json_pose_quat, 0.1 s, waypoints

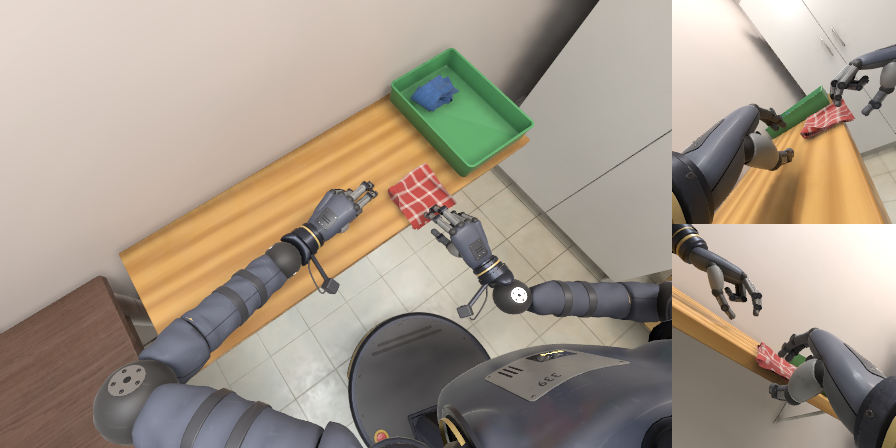R 416 -58 10, 78 23 -58, 55 16 82, 45, tips 15 17 125, 23 76 125, 6 77 126, -10 41 65, -21 39 60. L 494 96 47, 32 -63 -71, -32 64 -70, 41, tips 14 -36 125, 21 -90 125, 4 -93 125, -10 -40 66, -21 -39 59. Base. Camera 228 238 751, 33 -10 -94, -32 -95 -1
{"right": {"position": [0.416, -0.058, 0.010], "rotation": [0.275, 0.533, 0.711, 0.368], "gripper": 0.045, "thumb": [0.015, 0.017, 0.125], "index": [0.023, 0.076, 0.125], "middle": [0.006, 0.077, 0.126], "ring": [-0.010, 0.041, 0.065], "little": [-0.021, 0.039, 0.060]}, "left": {"position": [0.494, 0.096, 0.047], "rotation": [0.089, -0.212, 0.900, -0.370], "gripper": 0.041, "thumb": [0.014, -0.036, 0.125], "index": [0.021, -0.090, 0.125], "middle": [0.004, -0.093, 0.125], "ring": [-0.010, -0.040, 0.066], "little": [-0.021, -0.039, 0.059]}, "base": [0.000, 0.000, 0.000]}

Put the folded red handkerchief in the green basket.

{"right": {"position": [0.429, -0.052, 0.005], "rotation": [0.271, 0.533, 0.713, 0.365], "gripper": 0.018, "thumb": [0.015, 0.030, 0.125], "index": [0.023, 0.063, 0.125], "middle": [0.006, 0.063, 0.126]}, "left": {"gripper": 0.042, "index": [0.021, -0.090, 0.126], "middle": [0.004, -0.094, 0.125], "ring": [-0.010, -0.040, 0.065]}, "base": [0.000, 0.000, -0.001]}
